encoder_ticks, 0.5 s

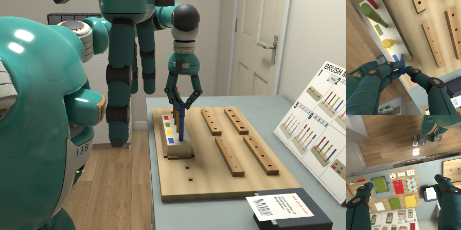R joints 131 104 -74 114 125 -115 -43, 321 -354 374, 0 0 -100, 0 100 0, 126, tips 0 -75 146, 12 74 147, -12 74 147. L joints 100 73 -64 127 -76 92 55, 376 177 182, 0 0 -100, 93 -38 0, 6, tips 0 13 145, 12 -10 146, -12 -12 146. Torso joints 448. Base. Camera 378 -688 493, -3 93 -37, 100 4 1
3538,3228,1210,3340,3472,737,1553,126,0,-75,146,12,74,147,-12,74,147,3183,2875,1317,3487,1179,3099,2676,6,0,13,145,12,-10,146,-12,-12,146,448,0,0,2048

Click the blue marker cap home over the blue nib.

3538,3228,1210,3340,3472,738,1553,126,0,-75,146,12,74,147,-12,74,147,3188,2876,1321,3486,1185,3103,2675,0,0,5,142,12,-5,144,-12,-5,144,448,0,0,2048
